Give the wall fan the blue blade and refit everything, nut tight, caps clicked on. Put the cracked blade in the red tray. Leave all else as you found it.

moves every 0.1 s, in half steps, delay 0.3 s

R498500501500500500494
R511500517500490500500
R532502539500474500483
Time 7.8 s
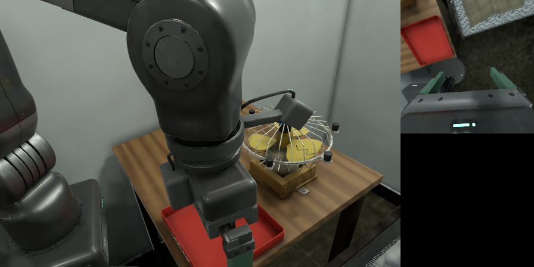C534 R498577304500600500533500406110e427476346

R553506564500456500500
R570508583500444500484
R579508594500436500500
R583508597500434500489
R583508597502432499500
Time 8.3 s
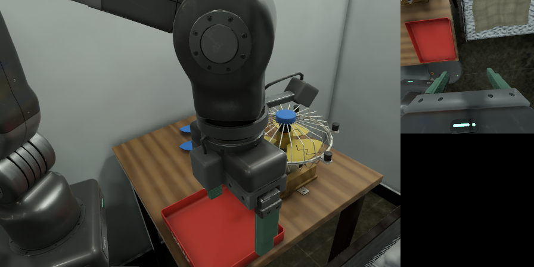C534 R509578316500600500560500420082e433478349

R583508597502432499489
R581508598501434497500
R581508598501434497489
R580508596502434499500
R582508595502434499489
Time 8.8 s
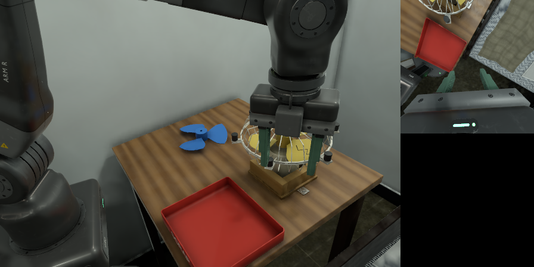C534 R534581345500600500597500477050e449485357

R581508593500434500500
R578508593500436500495
R565508580502446499500
R545504556502460499500
R527500530501476497500
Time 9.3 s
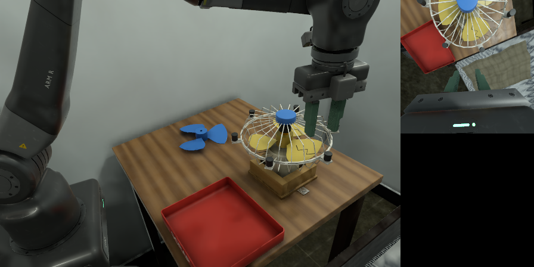C534 R557584371499600499592501538033e466497369

hold
hold
hold
hold
hold
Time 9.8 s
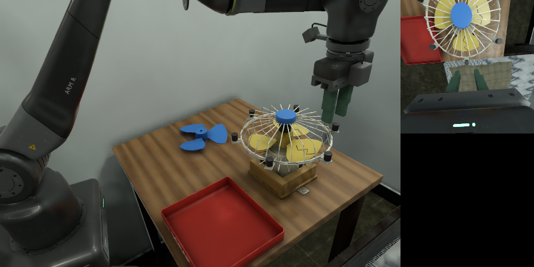C534 R562584376500600500586500552033e472503373

hold
hold
R496496500
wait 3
R499534498
R498570497
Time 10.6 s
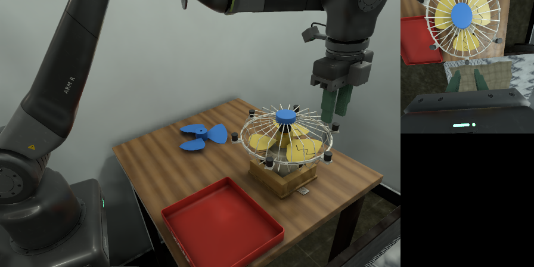C534 R562584376500600500586500551033e471502373

R497596495501500502500
R498600497
R499578498
R497548499
R497520499
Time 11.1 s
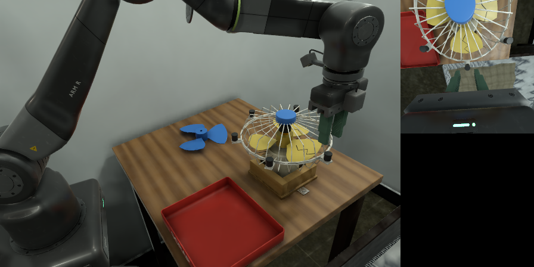C534 R562603375499600500586500551033e477508373

hold
hold
R497498499500500500467
hold
hold
R498498501
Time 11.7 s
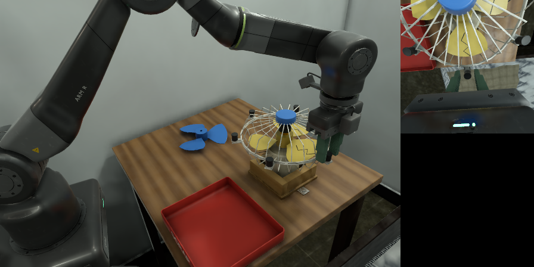C534 R562610375500600500586500551033e478510374

hold
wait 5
R496478500
R496458500
R497434502
R498432511500498500509
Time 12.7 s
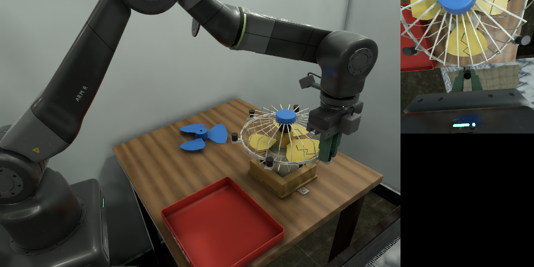C534 R562609375499600500586500551016e478510374

R493422538500494500500
R486422564500488500500
R480444591500484500500
R476474608500482500500
R474502616500482500500
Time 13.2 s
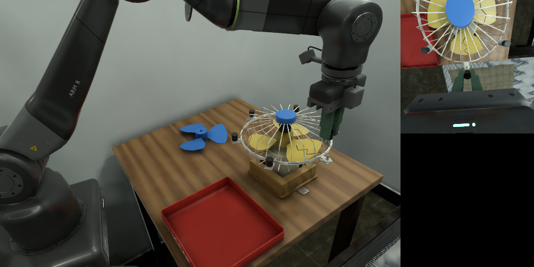C534 R560590383500600500583500555016e472503376

R474518616500480500500
R475526613500480500500
R475530613502480499500
R475532613502482499500
R476534610500482500500
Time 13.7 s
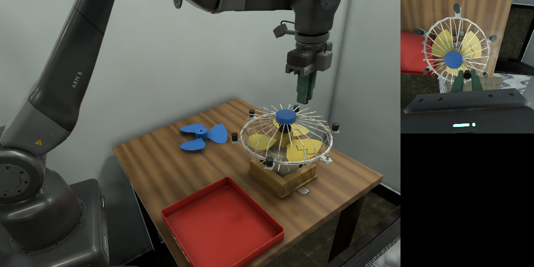C534 R554590414499600499572501569016e468505390

R476542608500482500500
R477552602502482499500
R479564594503484501500
R481576586503484501500
R484590572502488499500
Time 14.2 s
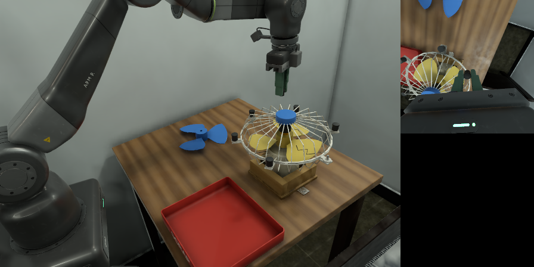C534 R549600442500600499560501580016e468515407

R486600556500490500500
R490608540500492500500
R493610526
R496596512502498499500
R498578504
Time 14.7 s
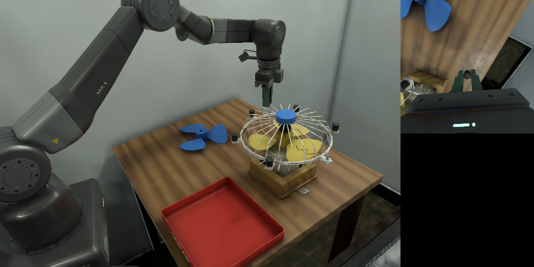C534 R544624462499600499550501587016e471532420

R499552498
R498530497
hold
R499500498
hold
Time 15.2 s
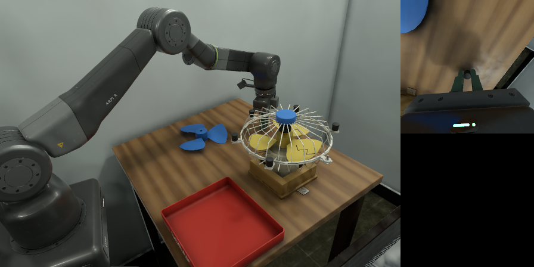C534 R544646465500600500548500587017e474542424

hold
R499500498500500500516
hold
hold
hold
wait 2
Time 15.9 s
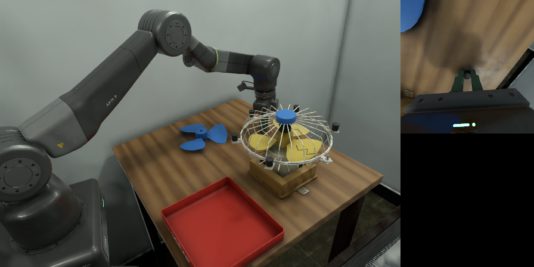C534 R544646465500600500548500587016e474543424

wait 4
R500498496
hold
hold
hold
R499470498
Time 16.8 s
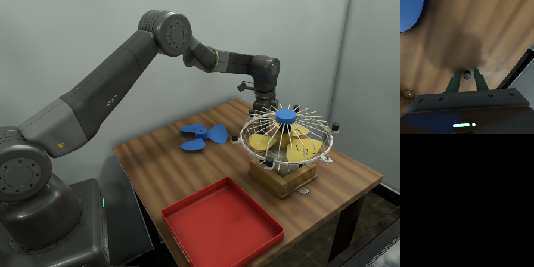C534 R544647465500600500548500587032e474543424

R501438497500502500500
R505406490502512499500
R509390477500524500500
R519386462500542500500
R525394451500560500500
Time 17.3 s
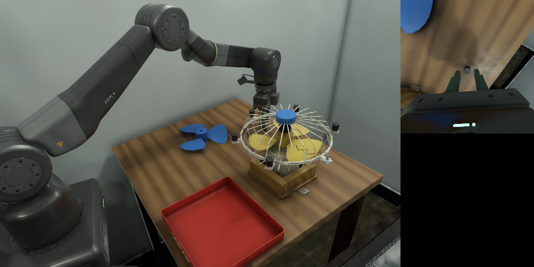C534 R544635464500600500552500586032e472536422

R533406436500576500500
R539418428500588500500
R542434421500594500500
R542446421498596501500
R542456421498596501500
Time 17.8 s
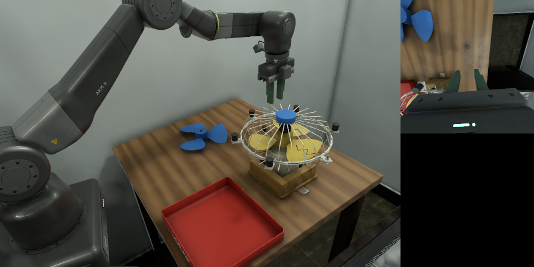C534 R554606448500600500595500532032e472523411

R541464424500596500500
R540468422500596500500
R542474421500596500500
R543480423500596500500
R541490424500596500500
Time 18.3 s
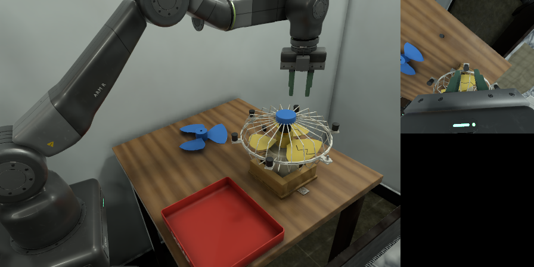C534 R565596426500600500583500445032e478521400

R540508422500594500500
R538528426499588498500
R528552447499564498500
R513570473500536500500
R504560491500516500500
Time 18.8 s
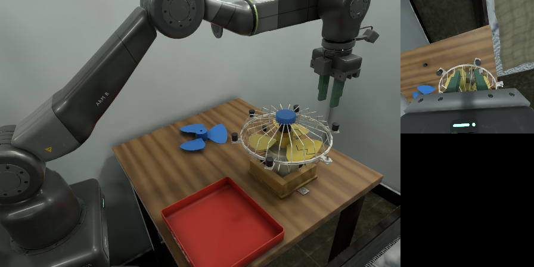C534 R576597407500600500519500402032e485526390

R500536496500506500467
R497514499
hold
hold
hold
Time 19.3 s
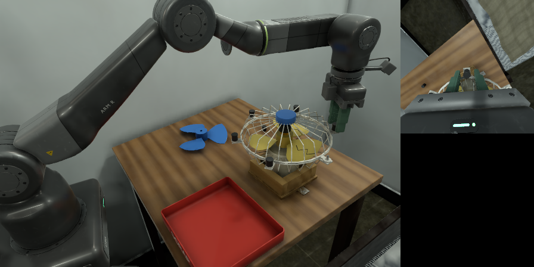C534 R578610404500600500501500400032e489530389

hold
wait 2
R499478498
R497456499
R493428504499498498500
R485428514499498498508
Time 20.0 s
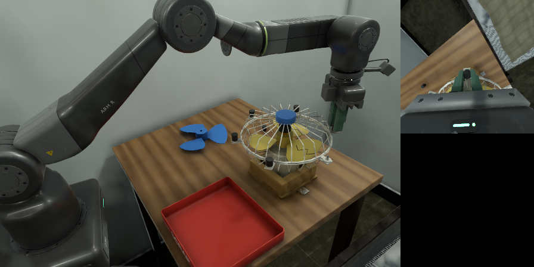C534 R578610404500600500501500400016e489531389

R466442543500494500500
R444456572500490500500
R427482590500488500500
R423508594501488502500
R424526593501490502500
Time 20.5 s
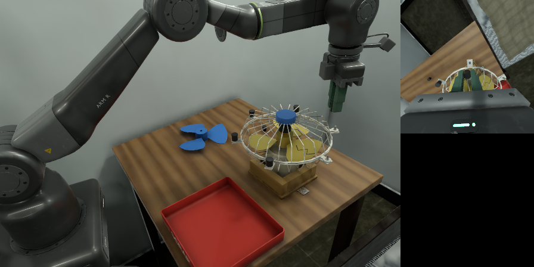C534 R573594410500600500505500400016e481521392

R426532592500490500500
R427538590500488500500
R428544588500488500500
R432554584500490500500
R436564579500490500500
